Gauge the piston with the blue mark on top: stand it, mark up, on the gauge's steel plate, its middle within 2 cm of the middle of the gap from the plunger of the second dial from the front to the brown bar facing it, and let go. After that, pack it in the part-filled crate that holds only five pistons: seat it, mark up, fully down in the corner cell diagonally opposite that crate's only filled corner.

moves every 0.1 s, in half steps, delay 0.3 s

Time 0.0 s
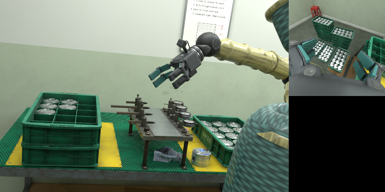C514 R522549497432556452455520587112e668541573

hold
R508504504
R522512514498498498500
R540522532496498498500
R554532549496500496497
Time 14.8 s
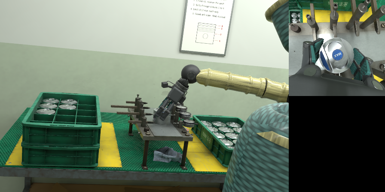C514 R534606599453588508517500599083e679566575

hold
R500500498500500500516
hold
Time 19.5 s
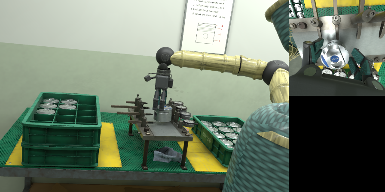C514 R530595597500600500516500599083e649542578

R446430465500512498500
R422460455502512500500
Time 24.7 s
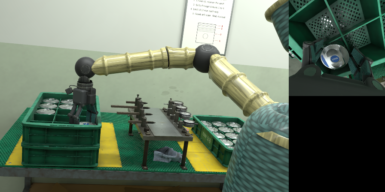C514 R450611553500600500557500582083e568533561

R500498498500500500505
hold
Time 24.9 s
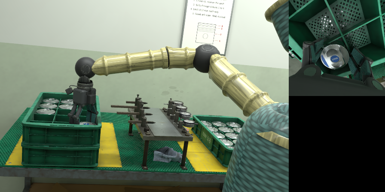C514 R450611553500600500557500582083e568533561

R500500500
R500498500
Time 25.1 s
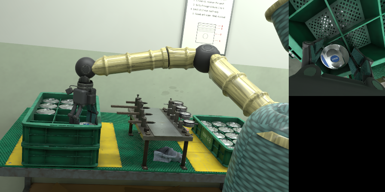C514 R450611553500600500557500582089e568533561

R500484500
R500464498
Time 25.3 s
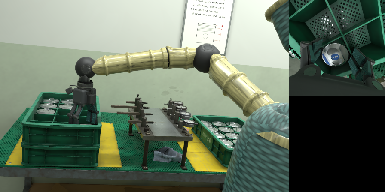C514 R450611553500600500557500582088e568533561

R500442498
R502430498502500504507
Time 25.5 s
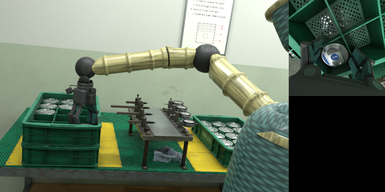C514 R450611553500600500557500582088e568533561

R510428494508500514500
R518434490514500524511
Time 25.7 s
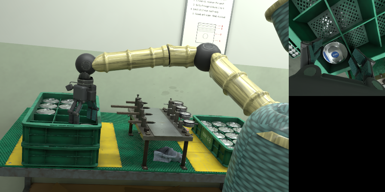C514 R450604553500600500557500582088e569530560

R522438488516500530500
R522444488516500530507
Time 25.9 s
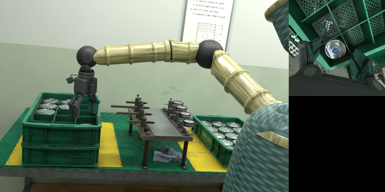C514 R451598553497600501557501582095e570528559

R520450488516500528500
R520454488514500526503
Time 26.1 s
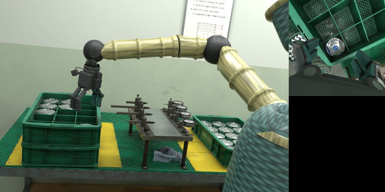C514 R453591552487599507557502582103e577523560

R516466490510500520500
R510478494506500514500
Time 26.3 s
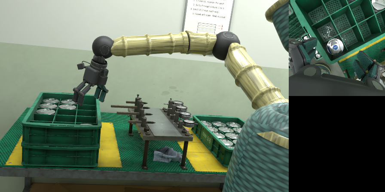C514 R455585550476596513557503582110e585519561

R502490496
hold
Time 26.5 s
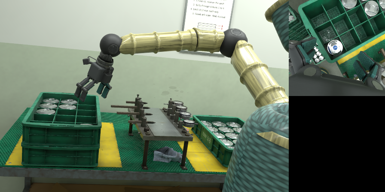C514 R457581549467593518557504582112e592515561

hold
hold
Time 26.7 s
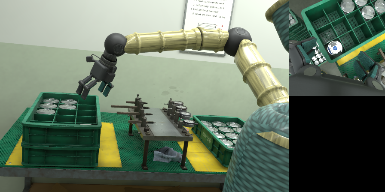C514 R458579549463591520557505582112e596514561

R500500500
R500500500502500500500
R500500502
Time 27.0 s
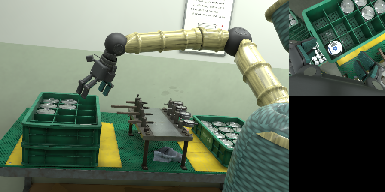C514 R458579549463591520557505582112e596514561

hold
hold
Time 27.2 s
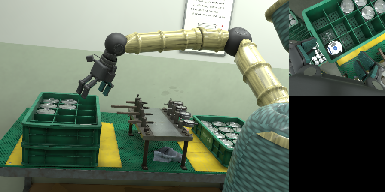C514 R458579549463591520557505582112e596514561

hold
hold
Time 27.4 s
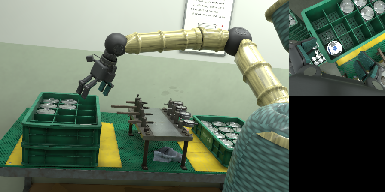C514 R458579549463591520557505582112e596513561

hold
hold
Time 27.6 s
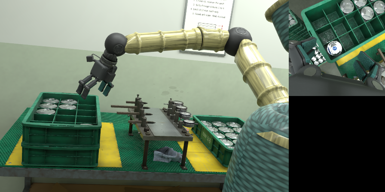C514 R458579549463591520557505582112e596513561

hold
hold
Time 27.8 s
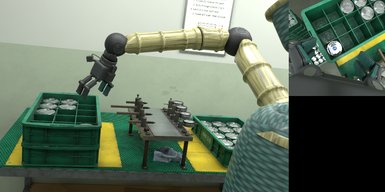C514 R458579549463591520557505582112e596513561

hold
hold
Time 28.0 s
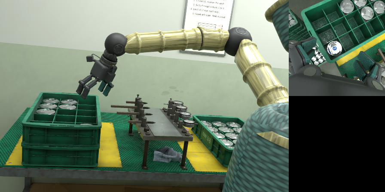C514 R458579549463591520557505582112e596513561

hold
hold
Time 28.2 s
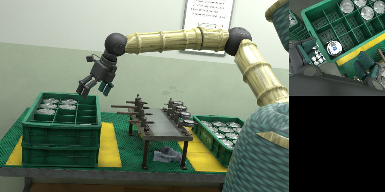C514 R458579549463591520557505582112e596513561

done
